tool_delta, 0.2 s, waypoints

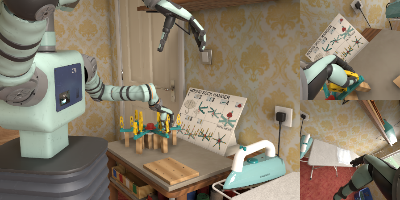R 74 29 760, 0 100 0, 98 0 -20, 81, tips 13 -10 103, 18 89 104, 3 90 105. L 67 418 1378, 0 100 0, -82 0 -58, 7, tips 12 -28 104, 17 -47 106, 4 -48 105. Base. Camera 567, -1 20 98, 100 3 0

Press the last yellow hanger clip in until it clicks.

R500500500500500500500 L500502501500500502493t503484495i500512495m500505498 B500500500
